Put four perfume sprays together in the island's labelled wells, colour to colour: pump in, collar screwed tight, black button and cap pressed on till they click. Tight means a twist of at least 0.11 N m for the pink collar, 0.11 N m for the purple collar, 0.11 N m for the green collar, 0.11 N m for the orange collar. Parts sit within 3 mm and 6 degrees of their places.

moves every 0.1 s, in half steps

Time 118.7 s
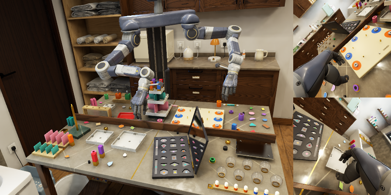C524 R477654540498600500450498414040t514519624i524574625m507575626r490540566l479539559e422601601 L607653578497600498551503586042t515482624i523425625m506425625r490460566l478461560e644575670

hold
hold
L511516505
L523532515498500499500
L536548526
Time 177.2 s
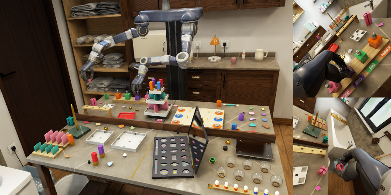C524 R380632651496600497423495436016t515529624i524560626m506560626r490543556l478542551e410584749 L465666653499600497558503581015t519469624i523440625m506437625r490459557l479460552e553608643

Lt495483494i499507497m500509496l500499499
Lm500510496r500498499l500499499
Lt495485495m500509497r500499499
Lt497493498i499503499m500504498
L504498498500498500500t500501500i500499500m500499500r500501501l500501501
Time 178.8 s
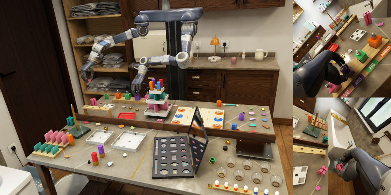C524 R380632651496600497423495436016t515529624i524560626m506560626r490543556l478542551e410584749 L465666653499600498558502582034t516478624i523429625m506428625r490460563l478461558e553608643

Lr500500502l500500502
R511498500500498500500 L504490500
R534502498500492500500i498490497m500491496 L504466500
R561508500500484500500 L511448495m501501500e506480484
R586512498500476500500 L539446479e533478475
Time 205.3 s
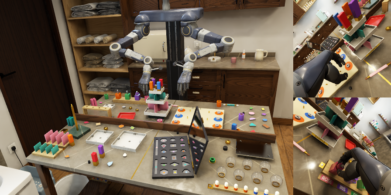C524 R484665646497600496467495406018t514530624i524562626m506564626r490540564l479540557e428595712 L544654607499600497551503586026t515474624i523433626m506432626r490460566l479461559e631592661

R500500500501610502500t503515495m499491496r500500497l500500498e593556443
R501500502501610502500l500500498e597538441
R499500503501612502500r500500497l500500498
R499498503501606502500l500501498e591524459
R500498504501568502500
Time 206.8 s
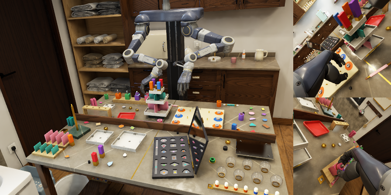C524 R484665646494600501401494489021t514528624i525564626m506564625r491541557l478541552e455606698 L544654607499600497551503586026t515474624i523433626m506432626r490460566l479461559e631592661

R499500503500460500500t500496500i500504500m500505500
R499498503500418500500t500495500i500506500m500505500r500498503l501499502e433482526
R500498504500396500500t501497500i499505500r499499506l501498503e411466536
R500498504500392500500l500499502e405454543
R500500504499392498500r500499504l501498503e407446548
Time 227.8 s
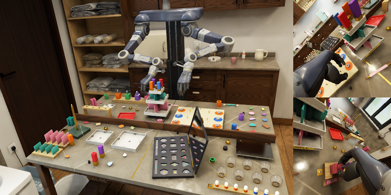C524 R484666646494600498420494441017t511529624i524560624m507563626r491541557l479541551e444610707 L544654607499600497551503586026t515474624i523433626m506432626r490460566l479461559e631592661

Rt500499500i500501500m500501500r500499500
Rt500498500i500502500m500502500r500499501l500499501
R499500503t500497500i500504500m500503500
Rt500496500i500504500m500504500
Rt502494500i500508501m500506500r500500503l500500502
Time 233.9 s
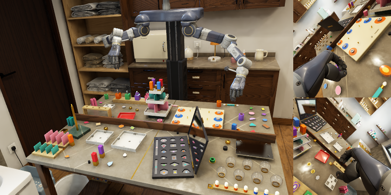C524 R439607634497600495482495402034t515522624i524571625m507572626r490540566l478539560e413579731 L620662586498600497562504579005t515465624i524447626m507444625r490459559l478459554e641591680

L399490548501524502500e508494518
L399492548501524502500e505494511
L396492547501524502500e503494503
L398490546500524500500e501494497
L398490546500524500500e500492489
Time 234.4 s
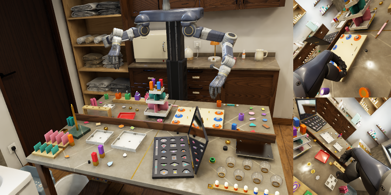C524 R439606634497600495482494402034t515522624i524571625m507572626r490540566l478539560e413579731 L592660598497600497578504563005t515465624i524447626m507444625r490459559l478459554e642589683

L398492546501524502500e498490481
L398492546499524503500e496492476
L399490548498524501500e491494469
L399490548500524500500e487494460
L398490546500524500500t502494498m499504498e481498451
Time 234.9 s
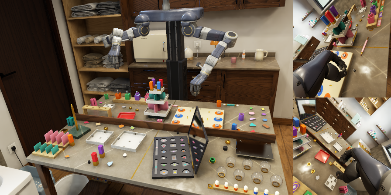C524 R439607634497600495482494402034t515522624i524571625m507572626r490540566l478539560e413579731 L563658611497600498590504543005t515465624i524447626m507444625r490459559l478459554e641587676

L398492546501524502500e476498445
L398492546501524502500e472496440
L400492547500524500500e466498436
L400490547500524500500e459504435
L398490546500524500500e449506431
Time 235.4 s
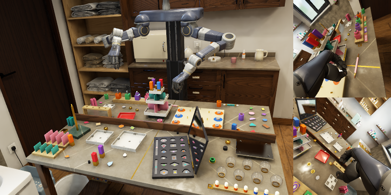C524 R439607634497600495482494402034t515522624i524571625m507572626r490540566l478539560e413579731 L535656623496600499598504522005t516465624i524447626m506445625r490459559l478459554e633586660

L398490546498524501500e441508432
L399492548499524503500e432510433
L399492548501524502500
L398490546500522500500
L400490545500522500500t499494499m500503499
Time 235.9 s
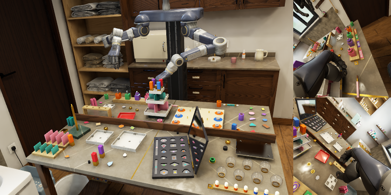C524 R439607634497600495482494402034t515522624i524571625m507572626r490540566l478539560e413579731 L507654635496600500600504499005t516465624i524447626m506445625r490459559l478459554e614589642

L400492547500524500500e403506450
L400492547499524503500e399502456
L400490545499524503500e396506466
L400490545501524502500e391506475
L400490547500524500500e388502482
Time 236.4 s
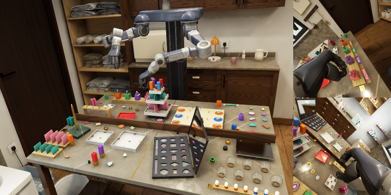C524 R439607634497600495482494402034t515522624i524571625m507572626r490540566l478539560e413579731 L479652647496600502597504476005t515465625i524447626m506444625r490459559l478459554e586590631

L406494544498522501500e393504493
L428504535499516503500e418510502
L456516523501510502500e449514507
L482512510
hold
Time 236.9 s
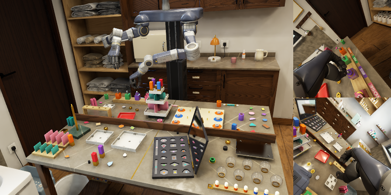C524 R439607634498600495482494402034t515522624i524571625m507572626r490540566l478539560e413579731 L465654653496600502594504466005t515465625i524447626m506444625r490459559l478459554e567591631

L504498500
L503500501
L501502502
L503514501499500503500
L504524500498500505500
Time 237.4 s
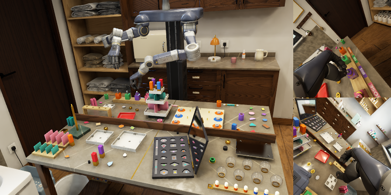C524 R439607634498600495482494402034t515522624i524571625m507572626r490540566l478539560e413579731 L465655653495600502594505466005t515465625i524447626m506444625r490459559l478459554e567592631

L504518500
hold
hold
hold
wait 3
L504500500
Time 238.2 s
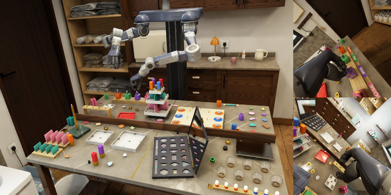C524 R439607634498600495482494402034t515522624i524571625m507572626r490540566l478539560e413579731 L465658653494600501594506466005t515465625i524447626m506444625r490459559l478459554e568594632

hold
hold
hold
L502498504
hold
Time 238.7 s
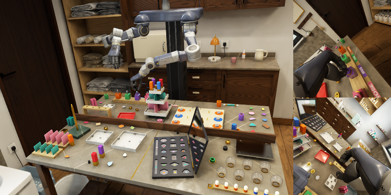C524 R439607634498600495482494402034t515522624i524571625m507572626r490540566l478539560e413579731 L465658653494600501594506466005t515465625i524447626m506444625r490459559l478459554e568594632

hold
L501498502
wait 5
Lt500497499i500502499m500502499
Lt500499500i500501500m500501500
Lt500502500i500498500m500498500
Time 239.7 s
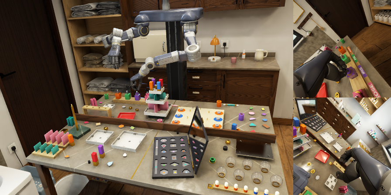C524 R439607634498600495482494402034t515522624i524571625m507572626r490540566l478539560e413579731 L465658653494600501594506466005t515466625i524447626m506444625r490459559l478459554e568594632

Lt500503500i500497500m500497500
Lt500504500i500495500m500496500
Lt500507500i500489500m500492500r500500502l500501501
Lt500504500r500500503l500502503
Lr500500503l500501504
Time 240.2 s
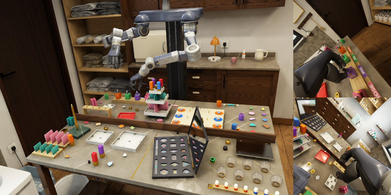C524 R439607634498600495482494402034t515522624i524571625m507572626r490540566l478539560e413579731 L465658653494600501594506466021t515472625i524437626m506436625r490459561l478460555e568594632

Lr500499503l501501504
Lt500499500r500500502
Lr500500502
Ll500500501
Lr500501501
Lr500501501
hold
Rt505502501i500505500 Lr500500501
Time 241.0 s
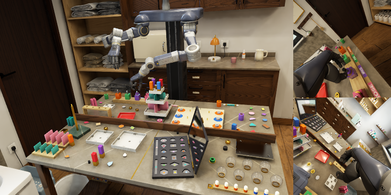C524 R439607634498600495482494402034t515522624i524571626m507572626r490540566l478539560e413579731 L465658653494600501594506466022t515472625i524434626m506435625r490460565l478461559e568594632

Rt529515498i501523499m500512502r500499505l501500501 Lr500500501
Rt548536486i502545492m500542501r498509535l500500514
Rt547554468i503562476m498563490r494551554l492523541
Rt521562456i502548474m498560481r493595533l481563538
Rt495551461m498541476r493596498l480580512
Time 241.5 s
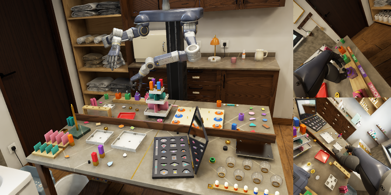C524 R439607634498600495482494402044t571573597i527634607m505632620r484585621l473559600e413579731 L465658653494600501594506466022t515472625i524434626m506435625r490460566l478461559e568594632

Rt487531475i500508491r498559477l487559490
Rt489513491i500504495m499510490l497528483
Rt493503500r500505494l501510491
Rt497501501r500503496l500505495 L503484501
Rt500500501 L504460500
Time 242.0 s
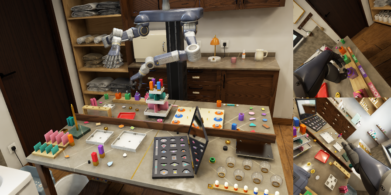C524 R439607634498600495482494402030t557603575i527643597m504653602r482642601l460622586e413579731 L465657653494600501594507466022t515472625i524434626m506435625r490460566l478461559e568594632

R505512502496504502500t499501500 L525454498500496500500t500501500i500499500m500499500e526472489
R510534504493510503500t501500500 L564466492500488500500e564478492
R518558507489518505500t499500500 L594482486500484500500t500503500i500498500m500498500e598486500
R524580510485526506500t501500500 L607490485500482500500m500498500e609492510
R527590508483530505500t499500500 L610492483500482500500t500503500i500497500m500497500e612492522
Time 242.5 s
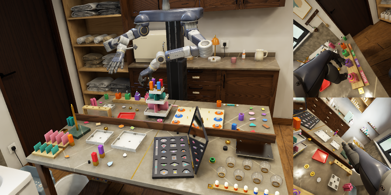C524 R441619635493599487469486406030t556604575i527643597m504653602r482642601l460623585e414588734 L483649650493600500597507477026t515474625i524433626m506433625r490460566l478461559e588589631

R527594508483530505500 L610494482502482499500i500498500e614490532
R525596509482530508500 L606494479502480499500t500502500i500497500m500497500e607488541
R524596510482530510500 L602494474499480498500e601484548
R525594509483530512500 L599494467499482498500t500503500i500498500m500498500e593480554
R525594509483530512500 L596494459499482498500e583480558
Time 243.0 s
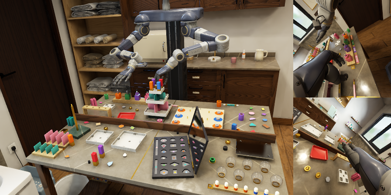C524 R449648637479594474444467424030t555604575i527643597m504653602r482642601l460623585e425609734 L514647641493600499600507496033t515477625i524429626m506429625r490460566l478461559e618585644

R525594509484530513500 L591494453500482500500t500503500i500498500m500498500e571480559
R525594507486530513500 L586494446502482499500m500498500
R520584507487526510500 L582494437501480497500t500503500i500497500m500497500
R513568505491518508500 L578494432499480498500
R506542504493510505500e527514486 L573492426500480500500t501503500i500497500m500497500e526496537
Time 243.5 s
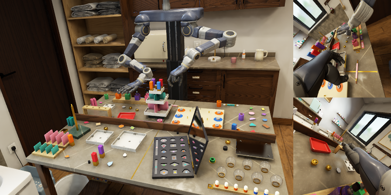C524 R454670638464588470433453442030t555604575i527643597m504653602r482642601l460623585e441623730 L537646624493600498599507515040t514481625i524426626m506426625r490460566l478461559e634582660

R503518503 L568492421500482500500e517498525
L568492419499482498500t500503500i500498500m500497500e509502516
L566494420499482498500e503504507
L561494428500482500500i500498500e502502504
L549494442500486500500
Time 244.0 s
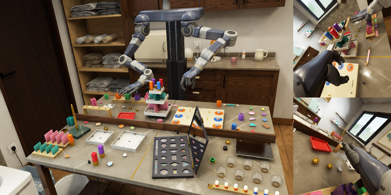C524 R454671638464588470433453443030t555604575i527643597m504653602r482642601l460623585e442623729 L555644603494600498595507531046t515484625i524423626m506423625r490460566l478461559e637582665

L532496463497492499500
L512498486499496498500
hold
hold
L498498505
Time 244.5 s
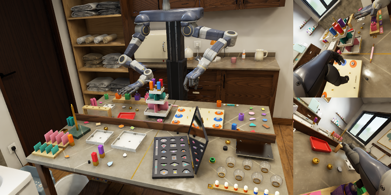C524 R454671638464588470433453443030t555604575i527643597m504653602r482642601l460623585e442623729 L558644599494600497594506534046t515484625i524422626m506422625r490460566l478461559e637583664

R499506503
R499518503
R499526503
R499524503
R498518505500502500500
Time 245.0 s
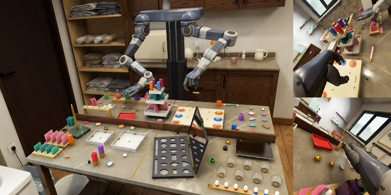C524 R454676638464588470433453443030t555604575i527643597m504653602r482642601l460623585e443624729 L558644599494600497594506534046t515484625i524422626m506422625r490460566l478461559e637582665

R498514505
R499514503498500501500
R499516503
R495522504497500503500
R493526503
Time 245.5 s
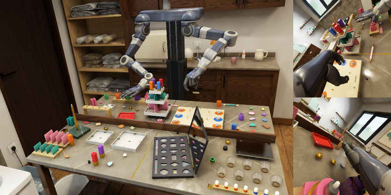C524 R454679638463588470433452444030t555604575i527643597m504653602r482642601l460623585e444625729 L558644600494600497594506534046t515484625i524422626m506422625r490460566l478461559e637582664

R493530503495500504500
R491536504493500505500e508502494
R493536503e508502492
hold
R493526503 L497500497500500500500
